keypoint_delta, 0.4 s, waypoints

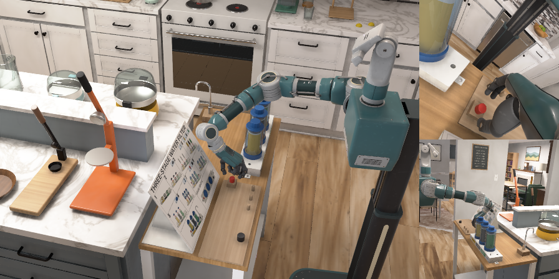R 113 1253 1437, 0 100 -1, 97 0 -23, 48, tips 15 15 124, 24 78 126, 6 78 125, -10 40 66, -21 39 60. Base. Camera 2185, 1 60 80, 100 -2 0

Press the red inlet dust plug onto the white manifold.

R501515499509500498490500502t500505500i500494500m500495500r500500500l500500500 B500500500
